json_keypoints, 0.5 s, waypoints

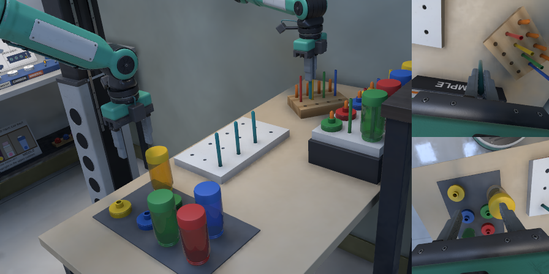R 414 -269 154, 1 0 -100, 8 100 0, 70. L 581 299 154, 0 0 -100, 8 100 0, 9. Base. Camera 1153 -837 626, -60 66 -46, 78 62 -11
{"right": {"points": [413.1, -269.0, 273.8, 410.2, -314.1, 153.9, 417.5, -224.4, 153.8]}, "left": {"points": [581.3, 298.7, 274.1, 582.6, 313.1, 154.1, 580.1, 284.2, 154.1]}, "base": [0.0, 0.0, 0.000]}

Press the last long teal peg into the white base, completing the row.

{"right": {"points": [413.0, -269.5, 273.8, 410.1, -314.5, 153.8, 417.4, -224.8, 153.8]}, "left": {"points": [538.2, 168.2, 255.2, 539.0, 177.9, 135.2, 537.3, 157.9, 135.2]}}
